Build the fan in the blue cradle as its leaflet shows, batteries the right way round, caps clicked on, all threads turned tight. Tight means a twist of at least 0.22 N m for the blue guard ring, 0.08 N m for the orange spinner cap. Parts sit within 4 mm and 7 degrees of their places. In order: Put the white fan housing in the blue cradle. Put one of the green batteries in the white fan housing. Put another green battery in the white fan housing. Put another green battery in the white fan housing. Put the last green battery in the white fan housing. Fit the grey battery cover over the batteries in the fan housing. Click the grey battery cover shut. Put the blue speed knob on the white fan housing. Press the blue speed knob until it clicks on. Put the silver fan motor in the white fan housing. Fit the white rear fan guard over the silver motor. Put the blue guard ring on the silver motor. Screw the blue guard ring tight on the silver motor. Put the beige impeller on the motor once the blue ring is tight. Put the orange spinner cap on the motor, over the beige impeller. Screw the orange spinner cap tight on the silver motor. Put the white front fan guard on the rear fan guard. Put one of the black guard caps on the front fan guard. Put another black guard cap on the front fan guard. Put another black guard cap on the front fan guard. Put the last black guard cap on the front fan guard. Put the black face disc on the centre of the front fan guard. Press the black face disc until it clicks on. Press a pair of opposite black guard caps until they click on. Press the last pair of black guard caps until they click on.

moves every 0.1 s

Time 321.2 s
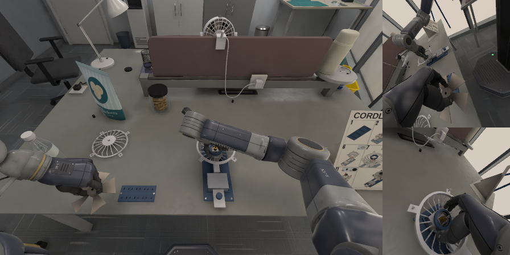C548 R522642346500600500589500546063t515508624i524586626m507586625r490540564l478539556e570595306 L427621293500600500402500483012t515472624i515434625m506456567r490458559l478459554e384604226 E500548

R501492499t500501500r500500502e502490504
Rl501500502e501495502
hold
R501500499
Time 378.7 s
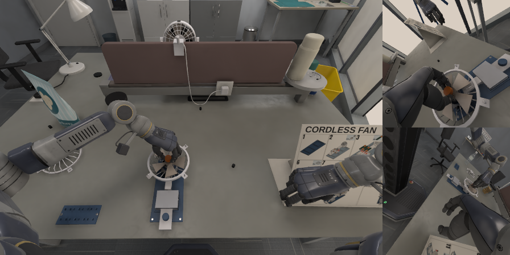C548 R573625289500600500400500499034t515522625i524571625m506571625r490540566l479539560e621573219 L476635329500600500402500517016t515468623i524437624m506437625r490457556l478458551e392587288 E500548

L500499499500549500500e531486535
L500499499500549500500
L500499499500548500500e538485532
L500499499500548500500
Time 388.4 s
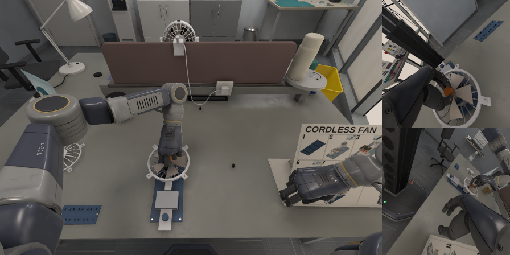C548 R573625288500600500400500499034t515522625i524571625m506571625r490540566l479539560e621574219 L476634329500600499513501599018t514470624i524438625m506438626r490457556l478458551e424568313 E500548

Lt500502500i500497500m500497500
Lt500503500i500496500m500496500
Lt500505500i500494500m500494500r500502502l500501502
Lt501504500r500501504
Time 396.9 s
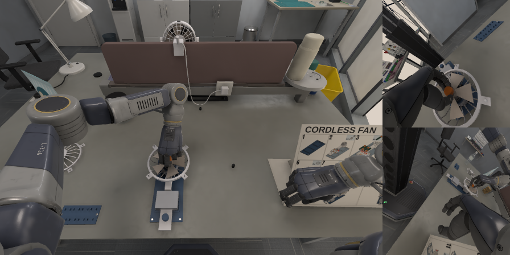C548 R573625288500600500400500499034t515522625i524571625m506571625r490540566l479539560e621574219 L476635329500600500512501599018t516470624i524436625m506438625r490457556l478459551e424568313 E500548

Lt500502500i500498500m500498500r500501500
Lt500503500i500497500m500497500
Lt500504500i500496500m500496500
L499499499
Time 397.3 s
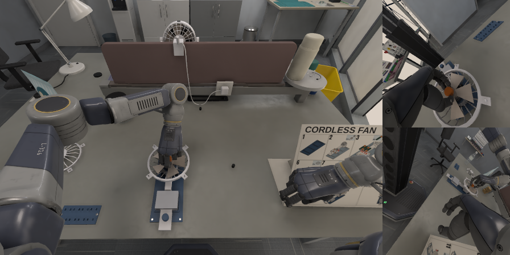C548 R573625288500600500400500499034t515522625i524571625m506571625r490540566l479539560e621574219 L476635329500600500512500599026t516474624i524432625m506434625r490458556l478459551e424568313 E500548

Lm500496500r500500502l500501501
L499499499500499500500r500501504l501502503
L499500499500489500500t499501500l501502505
L499500499500477500500m500499500r500501506
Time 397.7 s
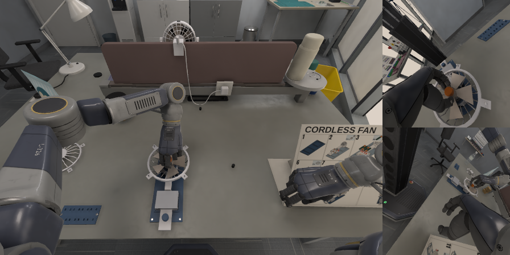C548 R573625288500600500400500499034t515522625i524571625m506571625r490540566l479539560e621574219 L476635329500600500501500600029t515475624i524431625m506431625r490459560l479461555e423569312 E500548

L498500499500464499500e471504489
L498499499501454499500i499499500r500500504l500500502
L498499499500449500500t500501500r500500502l500500502e457506478
L499499499500448500500r500500502
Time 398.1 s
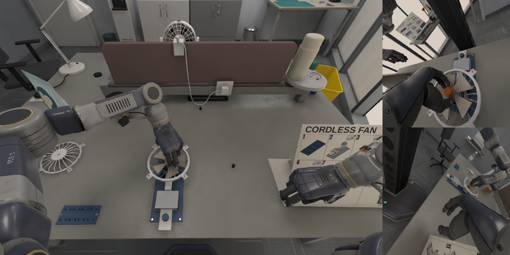C548 R573625288500600500400500499034t515522625i524571625m506571625r490540566l479539560e621574219 L476634329500600500437500577030t515476624i523430625m506431625r490460565l479461558e408571305 E500548

L499500499500448500500l500500502e457501470
L499499499500448499500
L499499499500448499500r500500501e465490469
L499499499501449499500
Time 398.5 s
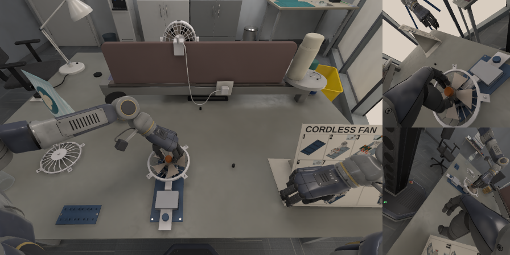C548 R573625288500600500400500499034t515522625i524571625m506571625r490540566l479539560e621574219 L476634329500600499402500520031t515476624i523430625m506431625r490460566l478461559e391570293 E500548

L499500499501458500500
L500500499501467500500e494466493
L500500499501472500500e502455500
L500500499500474500500
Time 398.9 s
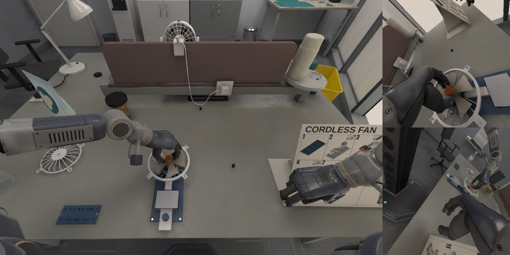C548 R573625289500600500400500499034t515522625i524571625m506571625r490540566l479539560e621574219 L476635329499600500406499465031t515476624i523430625m506431625r490460566l478461559e387555288 E500548

L500499498500476499500
L500499497500478499500e508483503
L500499498500478500500
L500500500500478500500
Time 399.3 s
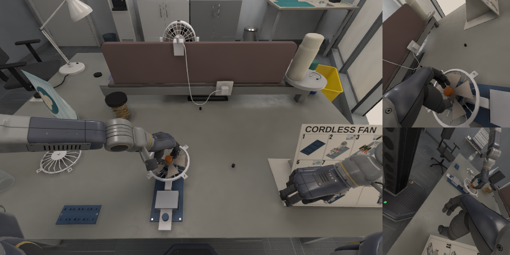C548 R573625289500600500400500499034t515522625i524571625m506571625r490540566l479539560e621574219 L476634329499600500426500433031t515476624i523430625m506431625r490460566l478461559e390547290 E500548

L499500500500475500500
L499500499500466500500
L500499500501456500500
L501499500501450500500e527535528
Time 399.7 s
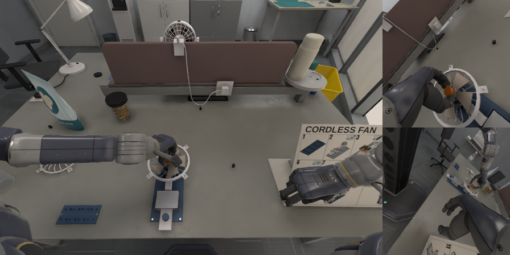C548 R573625289500600500400500499034t515522625i524571625m506571625r490540566l479539560e621574219 L476635329500600500463500407031t515476624i523430625m506431625r490460566l478461559e391563293 E500548

L501499500500448500500
L500500500500448501500e548527533
L500501499500450501500
L500500498500459501500e540516520
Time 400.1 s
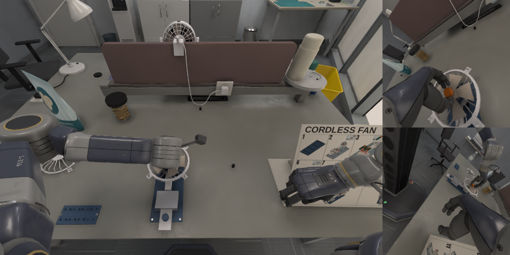C548 R573625289500600500400500499034t515522625i524571625m506571625r490540566l479539560e621574219 L476634329501600501545500411031t515476624i523430625m506431625r490460566l478461559e408576305 E500548

L499500497499470501500e531499515
L499500498499484501500
hold
hold
